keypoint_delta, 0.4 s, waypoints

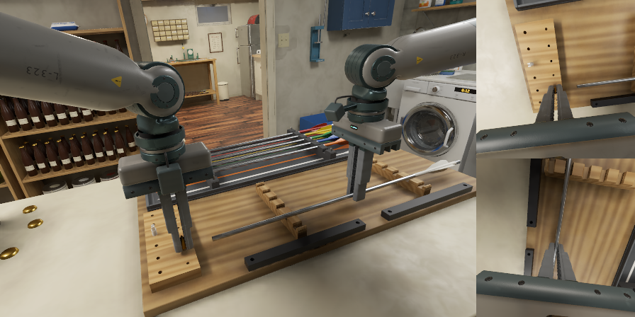R 230 324 490, 1 100 0, -35 0 94, 8. L -119 315 359, 0 100 0, 94 0 35, 7. Base. Camera 373, -3 42 91, 100 7 0

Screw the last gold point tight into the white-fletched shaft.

R506443505496499507502499493 L485452500526494511549499503 B500500500
